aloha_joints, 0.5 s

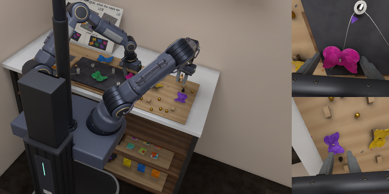R joints 39 28 28 86 -35 68 12, 474 -399 980, 0 0 -100, 22 98 0, 29. L joints -28 58 12 82 -28 47 39, 473 -123 899, 6 -17 -98, 27 95 -14, 93. Torso joints 523. Base. Camera -795 -530 1905, 74 18 -65, 34 -93 13
[-0.493, 1.014, 0.203, 1.429, -0.495, 0.825, 0.685, 0.84, 0.672, 0.481, 0.490, 1.508, -0.608, 1.180, 0.210, 0.27, 0.523, 0.000, 0.000, 0.000]

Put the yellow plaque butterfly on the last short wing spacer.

[-0.474, 0.897, 0.209, 1.508, -0.472, 0.859, 0.686, 0.84, 0.542, 0.551, 0.458, 1.471, -0.623, 1.294, 0.365, 0.47, 0.523, 0.000, 0.000, 0.000]
